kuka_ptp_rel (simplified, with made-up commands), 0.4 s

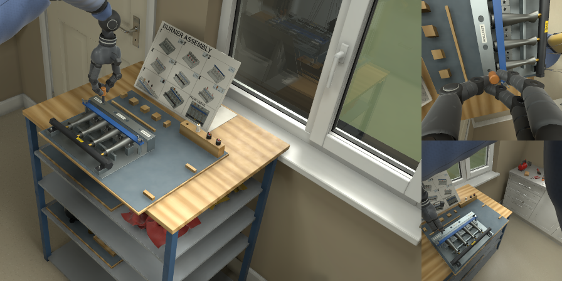R joints -16 131 -17 97 -51 40 -13, 559 -771 1047, -9 9 -99, -51 85 12, 0, tips 0 -13 174, 15 18 178, -15 -5 171. Torso joints 669. Base. Camera -1074 -880 2131, 77 -15 -62, -10 -99 12

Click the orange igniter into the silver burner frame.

PTP_REL {A1 -2.28, A2 -0.01, A3 0.93, A4 -0.91, A5 0.10, A6 -0.06, A7 0.10}
